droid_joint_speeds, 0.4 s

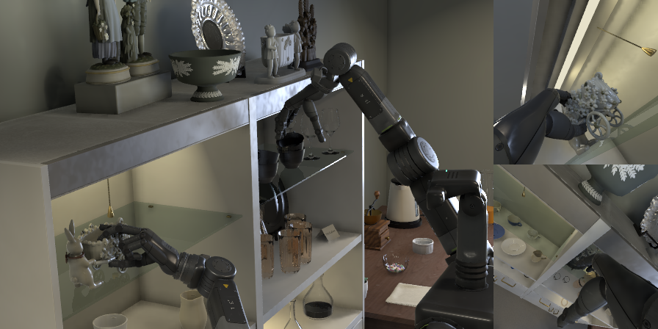R joints 145 11 -88 20 -89 108 -170, 480 -222 1581, 0 0 -100, 100 0 0, 96, tips 15 -12 123, 21 106 124, 4 106 125, -13 107 122, -28 104 102. L joints 88 43 -67 93 -18 -70 69, 661 326 1422, 83 49 -25, -26 -5 -96, 54, tips 20 -32 127, 23 -111 122, 3 -92 128, -10 -40 66, -21 -39 60. Torso joints 384. Camera -377 1616 2008, 47 -85 -24, -88 -47 -4

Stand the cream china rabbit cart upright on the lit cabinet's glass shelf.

[0.00, -0.01, 0.00, -0.01, 0.00, 0.00, -0.01, 0.00, 0.000, 0.000, 0.000, 0.000, 0.000, 0.000, 0.000, 0.000, 0.000, 0.000, 0.000, 0.000, 0.000, 0.000, 0.000, 0.00, -0.02, 0.00, -0.02, -0.01, -0.02, -0.01, 0.16, -0.004, 0.060, 0.003, 0.006, -0.021, -0.011, 0.000, -0.054, -0.007, 0.000, 0.000, 0.000, 0.000, 0.000, 0.000, 0.000]
